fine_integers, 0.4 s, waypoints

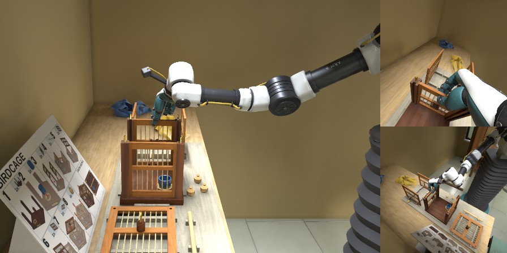R 437 -713 213, 26 -17 -95, -48 -87 3, 5, tips 15 35 125, 21 55 126, 4 55 125, -9 40 66, -21 39 59. Base. Camera 1011 296 621, -55 -76 -34, -82 57 5
43652,-71281,21280,29092,-7451,4501,518,1538,3481,12513,2110,5520,12646,432,5479,12517,-948,4001,6595,-2131,3923,5930,0,0,0

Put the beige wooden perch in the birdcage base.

44220,-70457,24280,29174,-7473,4366,2797,1514,2553,12437,2252,6809,12551,532,6707,12471,-965,4008,6606,-2109,3921,5932,-6,-18,-1
